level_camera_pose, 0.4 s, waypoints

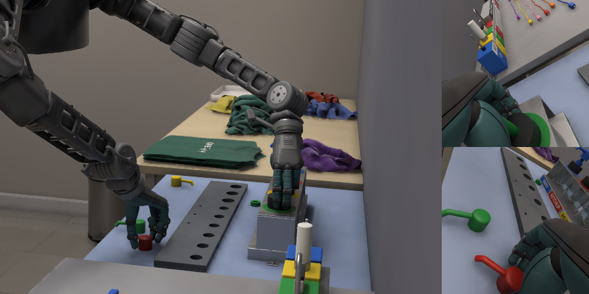R -143 537 1369, 0 100 0, 65 0 76, 43, tips 15 18 124, 24 76 125, 6 76 126, -10 40 66. L 143 434 1373, 1 100 0, 1 0 100, 42, tips 16 -17 124, 23 -74 125, 5 -73 125, -10 -43 55. Base. Camera 559, 1 23 97, 100 -4 0
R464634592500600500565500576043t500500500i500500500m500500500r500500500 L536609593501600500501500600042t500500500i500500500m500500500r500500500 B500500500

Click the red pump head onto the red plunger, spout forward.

Rt500499500 L536609593501600500501500600046t500503500i500497500m500497500r500501500
